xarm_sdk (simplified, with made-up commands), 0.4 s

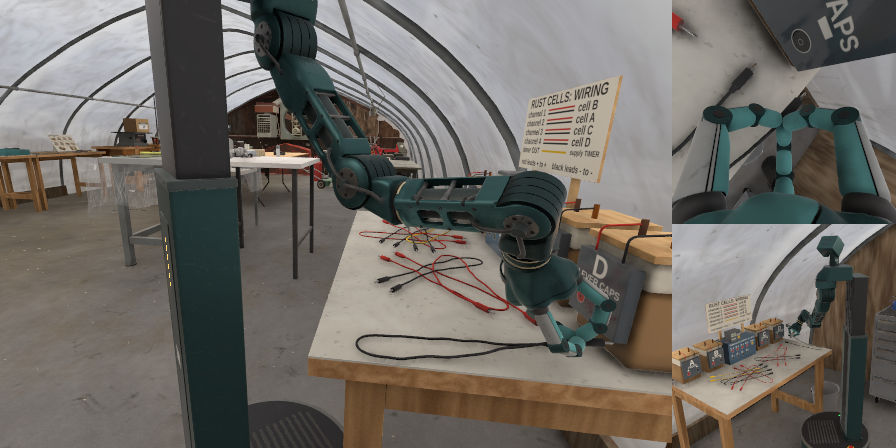R 295 -529 48, 41 -45 -79, -37 -88 31, 2, tips 0 -12 136, 7 4 133, -7 4 137. Base. Camera -233 -694 327, 52 81 -25, 84 -53 2
arm.set_servo_cartesian([295.1, -528.5, 48.1, 158.8, -32.0, -11.2])
arm.set_gripper_position(12)
arm.move_thumb(0.0, -11.9, 136.3)
arm.move_index(6.8, 3.9, 133.5)
arm.move_middle(-7.2, 4.2, 137.3)
base.move(0.0, 0.0, 0.0)

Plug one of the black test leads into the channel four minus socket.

arm.set_servo_cartesian([289.4, -464.3, 61.3, 157.1, -31.7, -10.1])
arm.set_gripper_position(0)
arm.move_thumb(0.0, -5.4, 132.2)
arm.move_index(2.4, 1.5, 130.9)
arm.move_middle(3.3, -1.8, 129.4)
